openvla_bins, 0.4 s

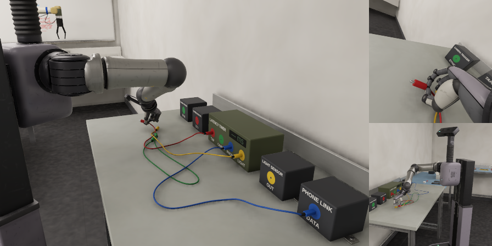R -159 5 1326, -28 83 48, 55 -28 79, 0, tips 14 30 91, 19 43 92, 6 36 55, -8 34 50. Base. Camera 1292, -1 -94 -33

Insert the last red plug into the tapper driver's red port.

145 106 111 116 180 154 1 128 128 128 128 128 128 128 129 127 128 129 127 128 128 128
